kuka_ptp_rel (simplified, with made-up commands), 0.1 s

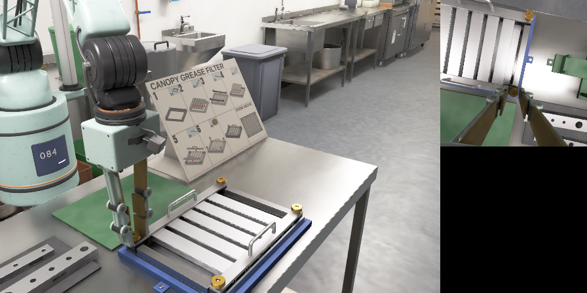R joints 15 44 98 0 38 -19, 807 -212 940, 0 0 -100, 6 -100 0, 32. Torso joints 153. Base. Camera 1357 -640 1422, -56 73 -41, 79 61 0

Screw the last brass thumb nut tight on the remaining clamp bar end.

PTP_REL {A1 0.00, A2 0.00, A3 0.00, A4 -0.01, A5 0.01, A6 -8.64}
